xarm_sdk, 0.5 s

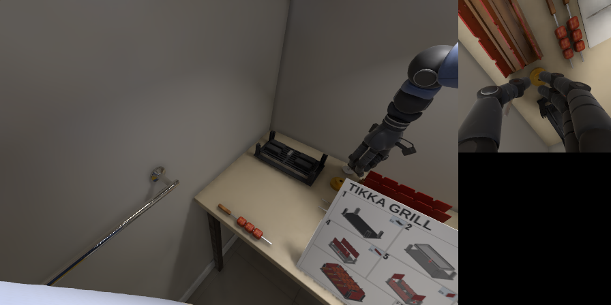R 778 -120 124, -5 4 -100, -74 66 7, 13, tips 0 -19 177, 15 17 179, -15 17 178. Base. Camera 129 37 661, 62 36 -69, 50 -87 -1
arm.set_servo_cartesian([777.8, -119.8, 123.9, 176.1, 0.0, -131.7])
arm.set_gripper_position(75)
arm.move_thumb(0.0, -18.7, 176.9)
arm.move_index(15.2, 17.4, 178.5)
arm.move_middle(-15.2, 17.2, 178.3)
base.move(0.0, 0.0, 0.0)

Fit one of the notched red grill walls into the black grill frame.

arm.set_servo_cartesian([768.1, -238.0, 124.8, 176.4, -0.1, -105.4])
arm.set_gripper_position(74)
arm.move_thumb(0.0, -18.6, 176.9)
arm.move_index(15.2, 16.7, 178.0)
arm.move_middle(-15.2, 17.1, 178.4)
